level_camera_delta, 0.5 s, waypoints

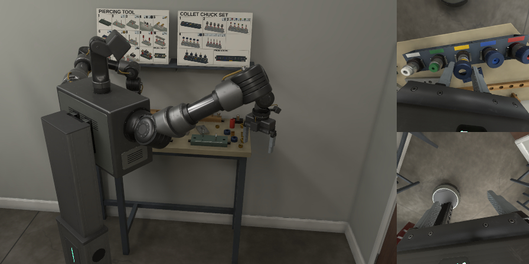R 248 715 1269, 0 100 0, 73 0 -68, 110. L -340 896 1876, 0 100 0, -89 0 45, 40. Base. Camera 1032, 1 46 89, 100 -1 0

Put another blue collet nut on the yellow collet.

L499511499500500500460 B500500500
